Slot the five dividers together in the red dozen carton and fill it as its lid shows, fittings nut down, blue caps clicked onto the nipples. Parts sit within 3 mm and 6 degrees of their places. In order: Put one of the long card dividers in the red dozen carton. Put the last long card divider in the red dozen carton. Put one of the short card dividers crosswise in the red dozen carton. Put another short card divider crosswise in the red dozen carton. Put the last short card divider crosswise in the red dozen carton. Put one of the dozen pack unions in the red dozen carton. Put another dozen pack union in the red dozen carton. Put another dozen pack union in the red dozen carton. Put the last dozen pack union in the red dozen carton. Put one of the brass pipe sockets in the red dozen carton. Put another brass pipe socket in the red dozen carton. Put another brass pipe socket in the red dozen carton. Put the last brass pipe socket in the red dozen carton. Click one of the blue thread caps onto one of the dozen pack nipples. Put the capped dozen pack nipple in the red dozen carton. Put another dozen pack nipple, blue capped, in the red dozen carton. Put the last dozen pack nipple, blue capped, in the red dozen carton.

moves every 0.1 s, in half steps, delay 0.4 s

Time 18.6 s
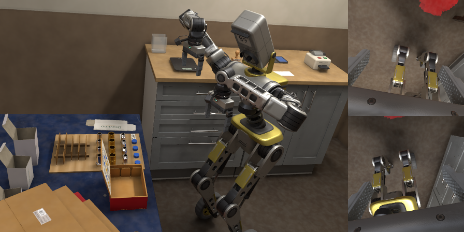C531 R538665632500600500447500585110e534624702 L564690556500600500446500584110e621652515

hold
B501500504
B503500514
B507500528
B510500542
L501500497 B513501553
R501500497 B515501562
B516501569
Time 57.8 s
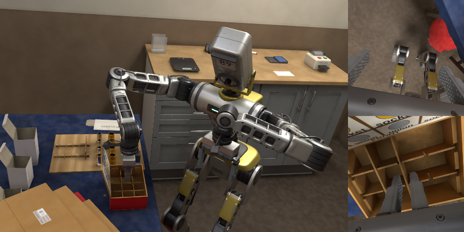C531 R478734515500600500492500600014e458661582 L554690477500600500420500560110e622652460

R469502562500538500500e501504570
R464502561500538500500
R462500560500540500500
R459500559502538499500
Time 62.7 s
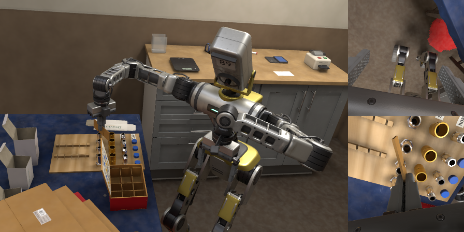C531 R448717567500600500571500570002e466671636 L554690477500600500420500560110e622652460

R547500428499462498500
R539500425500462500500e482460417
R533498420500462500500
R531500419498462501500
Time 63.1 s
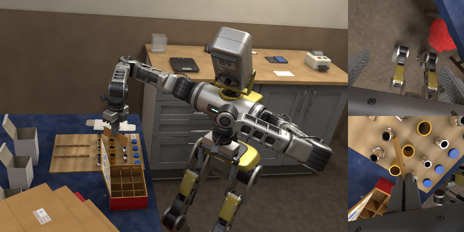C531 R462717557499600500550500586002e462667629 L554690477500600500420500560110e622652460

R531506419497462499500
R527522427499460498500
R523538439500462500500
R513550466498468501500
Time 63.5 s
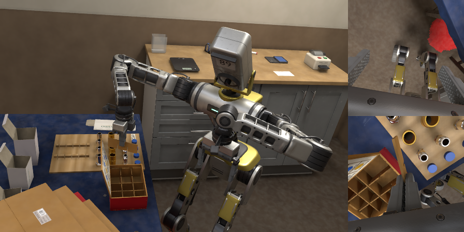C531 R470717541500600501523499597002e458659611 L554690477500600500420500560110e622652460

R505550490498476501500
R500532500
R500510500500496500500
hold
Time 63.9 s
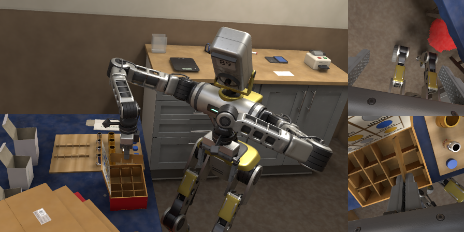C531 R476722525500600501494499600002e457657593 L554690477500600500420500560110e622652460

hold
R498512501
R500524500500500500500e499502498
R500534500
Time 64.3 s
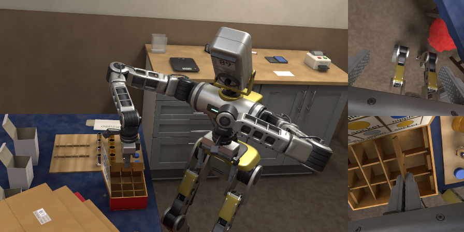C531 R477729523500600500482500598002e457660591 L554690477500600500420500560110e622652460

R500540500
R500550500
R500552500
R500544500
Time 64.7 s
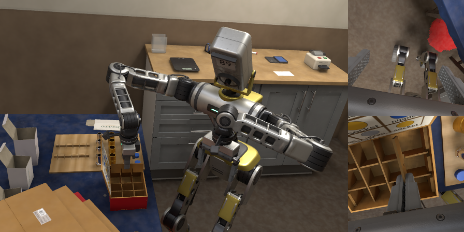C531 R477731523500600500483500598002e457661591 L554690477500600500420500560110e622652460

R500534500
R500518500
hold
hold
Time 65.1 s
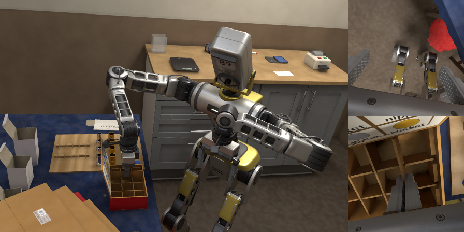C531 R477741523500600500482500598002e456665589 L554690477500600500420500560110e622652460

R500502500500500500512
hold
hold
hold
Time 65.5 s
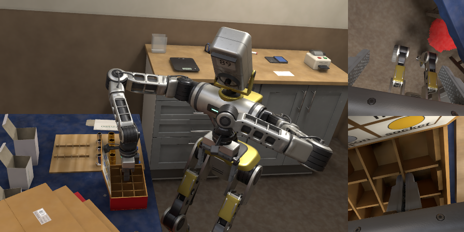C531 R477746523500600500482500598002e456667588 L554690477500600500420500560110e622652460

R500484500
R500456500
R497440510
R494446530e499474540
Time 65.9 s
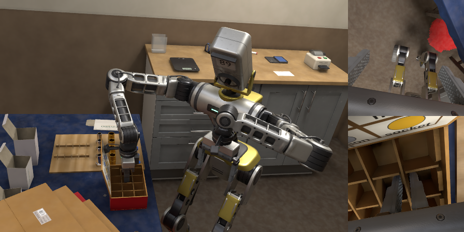C531 R477746523500600500482500598014e456667588 L554690477500600500420500560110e622652460

R484464557499500504500
R473484581498500507500
R457496589498500507519
R437502581500500506500
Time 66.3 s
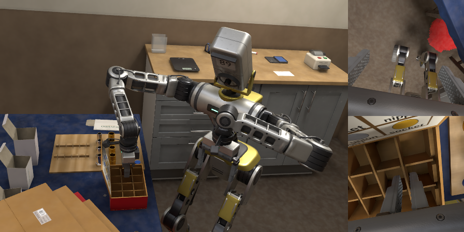C531 R477737525500600500482500598014e456662593 L554690477500600500420500560110e622652460

R419502560499500509500
R405502538500502511500
R406500516501502508500
R422500500500500506500
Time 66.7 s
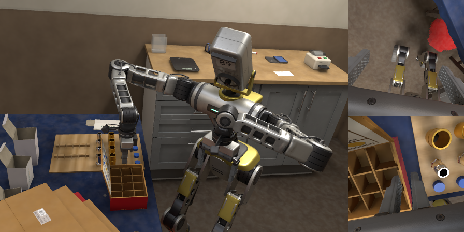C531 R471733540496600499482501598031e457664609 L554690477500600500420500560110e622652460

R447500495e499494496
R478500497e499492492
hold
hold
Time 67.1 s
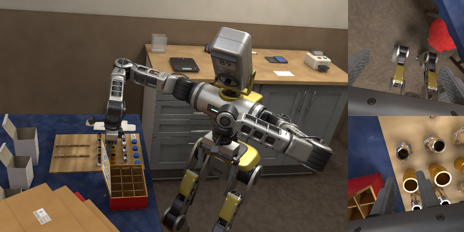C531 R450734549490599498483500599033e459668621 L554690477500600500420500560110e622652460

hold
R500500500
R500502500
R499516498
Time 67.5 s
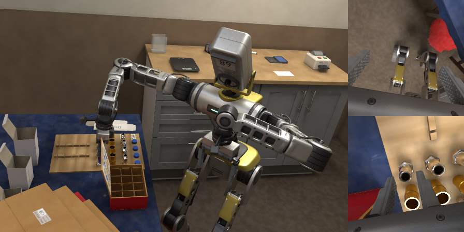C531 R445734549488599498483500599033e459667621 L554690477500600500420500560110e622652460

R499530498
R500524500
R500510500
hold
R500502500
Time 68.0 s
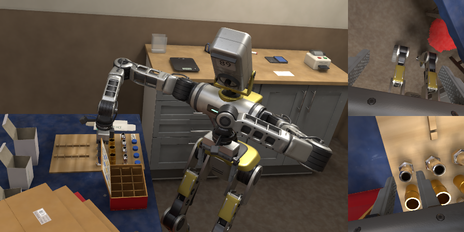C531 R445735549488599498483500599033e459667620 L554690477500600500420500560110e622652460

R500502500500502500467
hold
hold
hold
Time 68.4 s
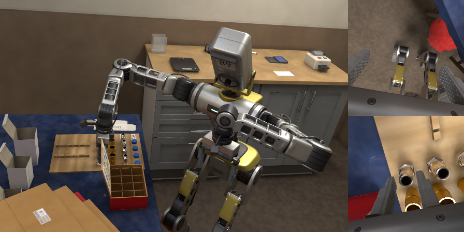C531 R445738548488599498483500599033e459667620 L554690477500600500420500560110e622652460

R500494500
R500466500
R502434499
R504410499
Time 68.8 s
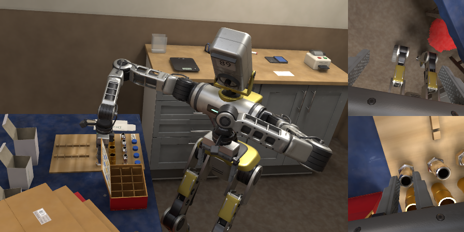C531 R445738548488599498484500599022e459668620 L554690477500600500420500560110e622652460

R513404495
R542426481
R570456463e494466460
R576482437500498500500
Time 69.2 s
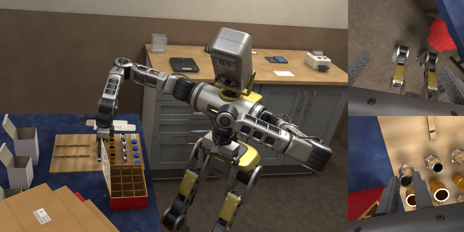C531 R446729549488599498484500599022e459666621 L554690477500600500420500560110e622652460

R568494417
R555502402
R539500395
R527500391
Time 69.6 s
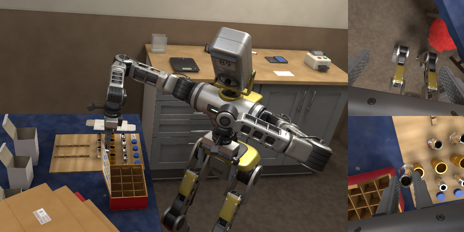C531 R456715542488599498483500599022e459661617 L554690477500600500420500560110e622652460

R522500388e522484386
R520506389500498500500e529490390
R519512396
R512530426
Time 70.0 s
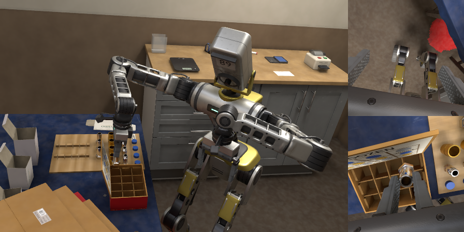C531 R467715518488599498483500599022e458654589 L554690477500600500420500560110e622652460

R506544458
R500532483
R498510494
hold
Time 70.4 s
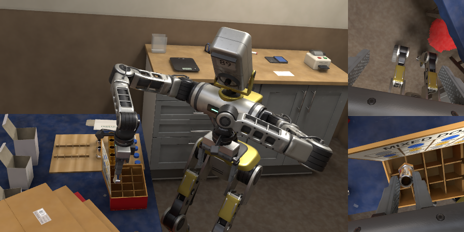C531 R471718496488599499482499598022e464654568 L554690477500600500420500560110e622652460

hold
hold
hold
R499522503500502500500
R499548503
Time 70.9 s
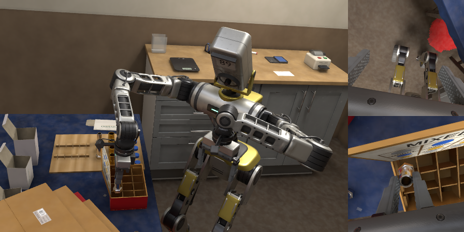C531 R471722494488599498482500598022e465657565 L554690477500600500420500560110e622652460

R498566501500502500500
R500568500
R502554499
R502534499
R500514500
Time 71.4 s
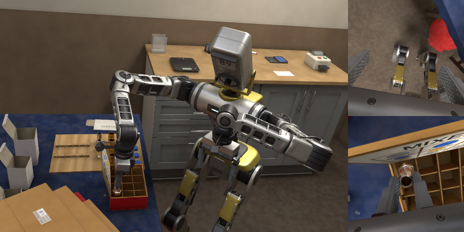C531 R471727494488599498483500599022e464659565 L554690477500600500420500560110e622652460

hold
hold
R500502500500500500510
hold
